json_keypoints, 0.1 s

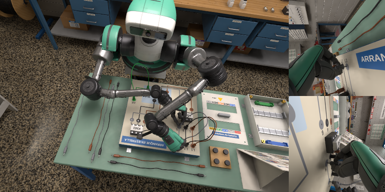R 428 225 77, 67 31 -67, -34 94 9, 1, tips 16 35 124, 16 58 126, 7 45 65, -10 42 58, -21 41 53. L 536 220 79, -37 60 -71, -86 -51 1, 0, tips 15 -36 125, 16 -58 127, 7 -45 65, -10 -42 58, -22 -41 53. Base. Camera 817 21 875, -55 0 -83, -12 99 7
{"right": {"points": [347.1, 187.6, 157.4, 431.5, 214.8, 75.9, 424.4, 234.4, 77.7], "thumb": [15.6, 35.5, 124.1], "index": [16.2, 58.2, 125.7], "middle": [6.9, 44.7, 64.9], "ring": [-9.7, 42.0, 58.0], "little": [-21.3, 41.0, 52.7]}, "left": {"points": [580.6, 148.4, 163.9, 527.5, 215.0, 78.8, 544.9, 225.5, 78.5], "thumb": [15.3, -36.1, 125.3], "index": [16.3, -58.2, 126.7], "middle": [6.5, -44.8, 65.3], "ring": [-10.4, -41.9, 58.2], "little": [-21.7, -40.7, 52.9]}, "base": [0.0, 0.0, 0.000]}

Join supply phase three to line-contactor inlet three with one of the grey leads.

{"right": {"points": [347.4, 187.7, 157.0, 431.6, 215.3, 75.5, 424.8, 234.0, 77.3], "thumb": [16.2, 42.4, 122.2], "index": [17.2, 50.8, 123.5], "middle": [6.9, 44.7, 65.0], "little": [-21.0, 41.0, 52.9]}, "left": {"points": [580.9, 148.4, 163.4, 527.9, 215.2, 78.3, 545.0, 225.5, 78.1], "thumb": [17.0, -46.5, 122.3], "index": [17.7, -47.7, 123.5], "middle": [6.5, -44.8, 64.9], "ring": [-10.6, -41.9, 58.1], "little": [-21.1, -40.7, 53.0]}}
